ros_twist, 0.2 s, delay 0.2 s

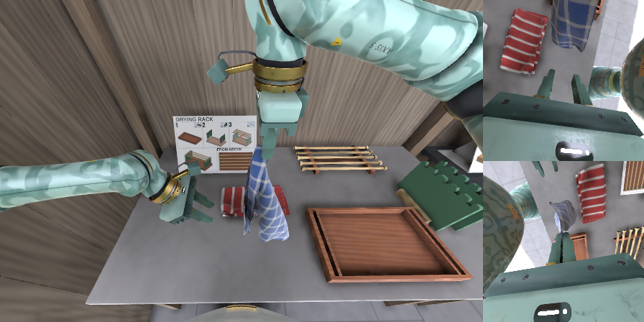R 354 -49 463, 0 0 -100, 100 0 0, 2. L 339 91 259, 4 -57 -82, -100 -7 -1, 34. Base. Head 0 44. Camera 117 0 665, 72 0 -69, 0 -100 0

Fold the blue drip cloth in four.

right_twist: {linear: {x: 0.000, y: -0.002, z: 0.021}, angular: {x: 0.00, y: 0.00, z: 0.00}}
right_gripper: {position: 0.000}
left_twist: {linear: {x: -0.004, y: 0.067, z: -0.035}, angular: {x: -0.66, y: -0.07, z: 0.00}}
left_gripper: {position: 0.034}
cmd_vel: {linear: {x: 0.000, y: 0.000}, angular: {z: 0.00}}
head: {pan: 0.00, tilt: 0.00}
